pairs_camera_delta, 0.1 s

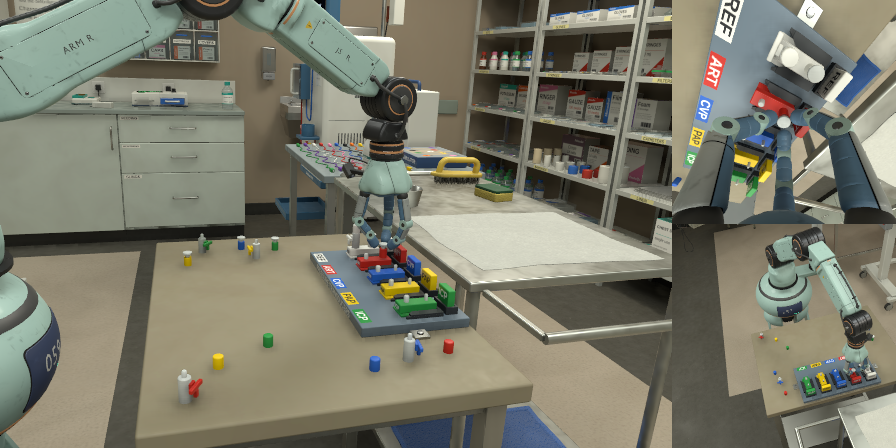R 87 28 1007, 0 95 30, 96 -8 25, 19, tips 0 -17 146, 15 9 147, -15 9 146. Base. Camera 374, 4 -96 -28

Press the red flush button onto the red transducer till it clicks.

position x=+1 y=-8 z=-2 rotation rx=-1.0 ry=-0.3 rz=+1.0 grip=-6 thumb thumb_x=+0 thumb_y=+2 thumb_z=+0 index index_x=-2 index_y=-2 index_z=+0 middle middle_x=+3 middle_y=-2 middle_z=-1 | base forward=+0 left=+0 turn_left=+0.0
